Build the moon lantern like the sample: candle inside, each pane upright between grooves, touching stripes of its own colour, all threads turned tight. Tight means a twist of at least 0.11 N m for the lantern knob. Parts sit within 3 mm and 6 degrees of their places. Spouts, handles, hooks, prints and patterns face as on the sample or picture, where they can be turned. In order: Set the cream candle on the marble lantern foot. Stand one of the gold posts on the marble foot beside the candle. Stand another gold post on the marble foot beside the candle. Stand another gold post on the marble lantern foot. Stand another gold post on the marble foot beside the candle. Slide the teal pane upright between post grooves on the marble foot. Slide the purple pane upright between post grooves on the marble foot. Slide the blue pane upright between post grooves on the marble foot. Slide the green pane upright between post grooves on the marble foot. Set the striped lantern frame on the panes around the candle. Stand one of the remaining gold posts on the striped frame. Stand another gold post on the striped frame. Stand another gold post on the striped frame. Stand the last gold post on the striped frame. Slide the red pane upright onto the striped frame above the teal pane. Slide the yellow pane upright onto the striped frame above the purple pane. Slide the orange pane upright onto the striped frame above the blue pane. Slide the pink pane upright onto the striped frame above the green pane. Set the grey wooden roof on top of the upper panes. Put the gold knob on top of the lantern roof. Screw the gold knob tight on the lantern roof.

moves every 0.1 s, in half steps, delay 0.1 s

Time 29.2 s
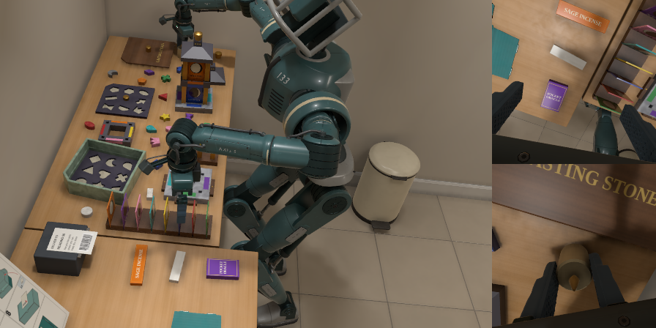C542 R470802749499600500453500588034e535724717 L489748477500600499485501599110e562685462

R497416479
R489410451
R483418425
R477440401500500497500
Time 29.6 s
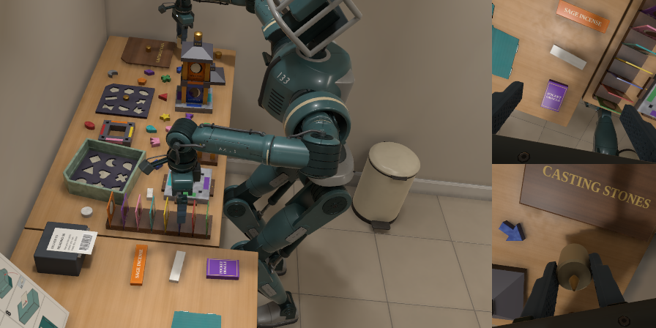C542 R469786743499600500453500588034e540721718 L489748477500600499485501599110e562685462

R474462386
R471476380
R472482379
R472484379
